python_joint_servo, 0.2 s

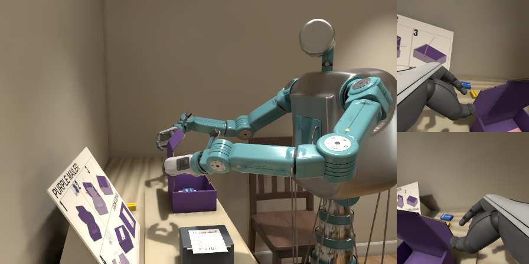R joints 47 36 -17 65 94 -60 9, 626 -263 180, 0 87 -50, 100 0 0, 16, tips 15 25 124, 15 68 125, 7 44 74. L joints 60 41 -58 79 98 -30 31, 627 127 179, 0 -87 -50, -100 0 1, 13, tips 15 -27 124, 15 -67 126, 6 -43 74. Torso joints 311. Base. Camera 716 1152 456, -15 -98 -15, -99 16 0
right.servo_j([0.823, 0.632, -0.301, 1.136, 1.646, -1.050, 0.159])
right.gripper.move(0.016)
right.move_thumb(0.015, 0.025, 0.124)
right.move_index(0.015, 0.068, 0.125)
right.move_middle(0.007, 0.044, 0.074)
left.servo_j([1.050, 0.713, -1.007, 1.375, 1.719, -0.529, 0.542])
left.gripper.move(0.013)
left.move_thumb(0.015, -0.027, 0.124)
left.move_index(0.015, -0.067, 0.126)
left.move_middle(0.006, -0.043, 0.074)
torso.move(0.311)
base.move(0.000, 0.000, 0.000)

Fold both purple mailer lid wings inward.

right.servo_j([0.811, 0.616, -0.317, 1.174, 1.620, -1.020, 0.196])
right.gripper.move(0.012)
right.move_thumb(0.015, 0.027, 0.124)
right.move_index(0.015, 0.064, 0.125)
right.move_middle(0.006, 0.044, 0.074)
left.servo_j([1.075, 0.700, -1.063, 1.388, 1.686, -0.488, 0.599])
left.gripper.move(0.007)
left.move_thumb(0.015, -0.031, 0.124)
left.move_index(0.015, -0.061, 0.126)
torso.move(0.313)
base.move(0.000, 0.000, -0.001)
